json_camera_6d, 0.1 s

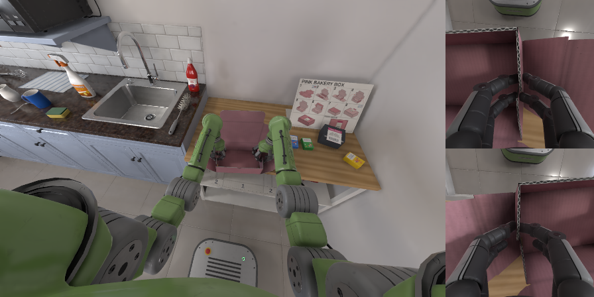R 212 54 820, -11 59 80, -99 -15 -2, 0, tips 19 -11 148, 18 3 140, -18 31 147, -18 -31 147. L -28 45 837, 7 61 79, -99 -5 12, 0, tips 18 10 147, 18 -5 142, -18 -8 144, -18 5 143. Base. Camera 1539, 0 -60 -80
{"right": {"position": [0.212, 0.054, 0.820], "rotation": [-0.107, 0.794, -0.599, -0.989, -0.150, -0.022], "gripper": 0.000, "thumb": [0.019, -0.011, 0.148], "index": [0.018, 0.003, 0.140], "middle": [-0.018, 0.031, 0.147], "ring": [-0.018, -0.031, 0.147]}, "left": {"position": [-0.028, 0.045, 0.837], "rotation": [-0.111, 0.790, -0.603, -0.992, -0.047, 0.121], "gripper": 0.000, "thumb": [0.018, 0.010, 0.147], "index": [0.018, -0.005, 0.142], "middle": [-0.018, -0.008, 0.144], "ring": [-0.018, 0.005, 0.143]}, "base": [0.000, 0.000, 0.000]}

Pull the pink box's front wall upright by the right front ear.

{"right": {"position": [0.212, 0.057, 0.820], "rotation": [-0.107, 0.793, -0.600, -0.988, -0.151, -0.024], "gripper": 0.000, "thumb": [0.019, -0.011, 0.148], "index": [0.018, 0.003, 0.140], "middle": [-0.018, 0.031, 0.147], "ring": [-0.018, -0.031, 0.147]}, "left": {"position": [-0.028, 0.047, 0.840], "rotation": [-0.113, 0.789, -0.604, -0.991, -0.048, 0.122], "gripper": 0.000, "thumb": [0.018, -0.001, 0.142], "index": [0.018, 0.005, 0.137], "middle": [-0.018, 0.006, 0.137], "ring": [-0.018, -0.010, 0.136]}, "base": [0.000, 0.000, 0.000]}
